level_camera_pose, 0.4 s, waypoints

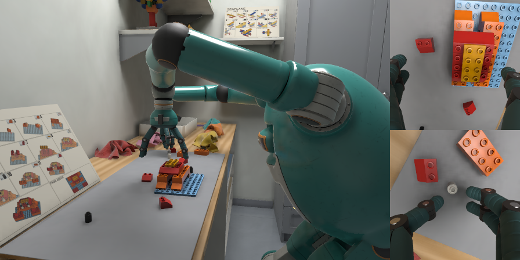R -126 282 1281, 11 99 -8, 47 -12 -87, 30, tips 0 -24 145, 12 23 147, -12 23 147. L -99 226 900, 0 100 0, 99 0 -17, 126, tips 0 73 146, 12 -72 147, -12 -72 147. Base. Camera 338, 0 16 99, 100 -1 0
R468570570511599492547488413030t500500500i500500500m500500500 L475556475500600500599500483126t500500500i500500500m500500500 B500500500

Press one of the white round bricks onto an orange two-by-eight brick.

R469576571511599492547488413013t500509500i500491500m500491500 L475556475500600500599500483095t500484500i500520500m500520500
